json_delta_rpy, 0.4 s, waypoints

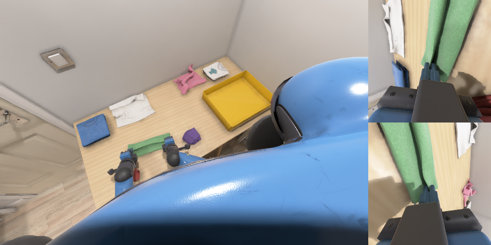R 393 -68 31, 71 -9 -70, 69 -9 71, 5. L 421 165 31, 71 -9 -70, -69 9 -71, 5. Base. Camera 87 -27 851, 40 -19 -89, -43 -90 0

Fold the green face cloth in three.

{"right": {"position": {"x": -2.1, "y": -3.0, "z": 2.1}, "rotation": {"roll": -0.7, "pitch": -5.2, "yaw": 0.1}, "grip": 0.06}, "left": {"position": {"x": -1.2, "y": 3.0, "z": 2.1}, "rotation": {"roll": -0.6, "pitch": -5.2, "yaw": 0.0}, "grip": 0.06}, "base": {"forward": -0.1, "left": 0.2, "turn_left": 0.0}}
